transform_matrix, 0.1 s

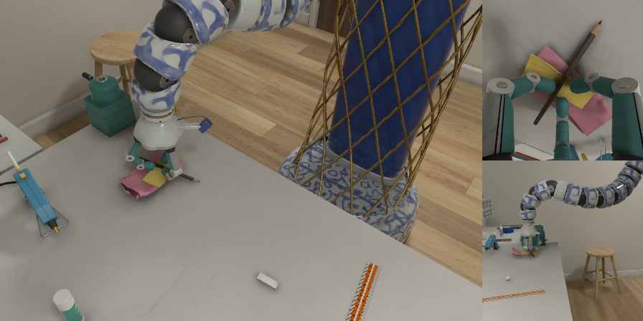R 773 -138 19, 4 -10 -99, 94 34 0, 22, tips 0 -19 133, 17 9 132, -17 9 133. Camera 1129 370 618, -56 -46 -69, -64 77 1
matrix: -0.342 0.939 0.037 0.773 0.934 0.344 -0.100 -0.138 -0.107 0.000 -0.994 0.019; gripper: 0.022; thumb: 0.000 -0.019 0.133; index: 0.017 0.009 0.132; middle: -0.017 0.009 0.133

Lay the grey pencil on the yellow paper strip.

matrix: -0.342 0.939 0.036 0.772 0.934 0.344 -0.100 -0.138 -0.106 -0.001 -0.994 0.026; thumb: 0.000 -0.019 0.132
